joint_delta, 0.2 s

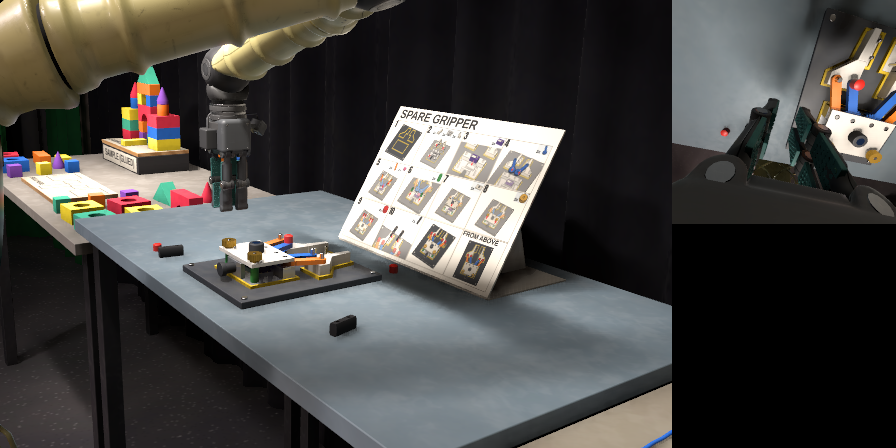R joints 110 29 67 119 -80 -71 94, 596 1 113, 1 0 -100, -16 -99 0, 25. Torso joints 615. Base. Camera -122 -1125 408, 63 73 -25, 76 -65 2

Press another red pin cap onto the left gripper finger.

R488444525502501500390505 B500500500
